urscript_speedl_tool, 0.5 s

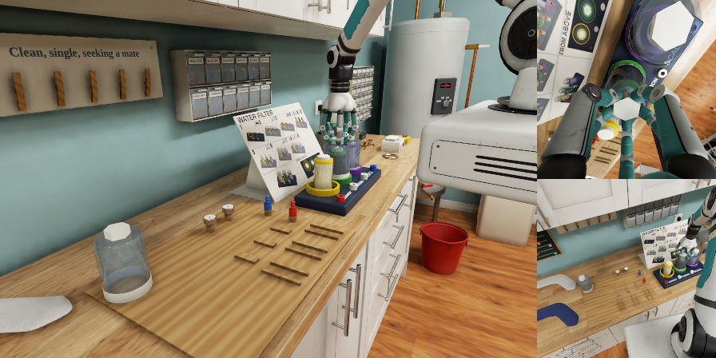R 221 237 1059, -1 100 -1, 48 0 -87, 34, tips 0 -24 146, 23 -7 146, 14 20 146, -15 21 146, -24 -9 147. Base. Camera 416, -1 33 94, 100 3 0

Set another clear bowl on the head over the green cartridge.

speedl(in_tool([-0.001, 0.002, -0.010, 0.00, 0.01, 0.01]), a=5)
rq_move(198)
set_thumb([0.000, -0.042, 0.022])
set_index([0.054, -0.022, 0.036])
set_middle([0.038, 0.051, 0.037])
set_ring([-0.031, 0.057, 0.037])
set_little([-0.059, -0.024, 0.037])
set_base([0.000, 0.000, 0.000])
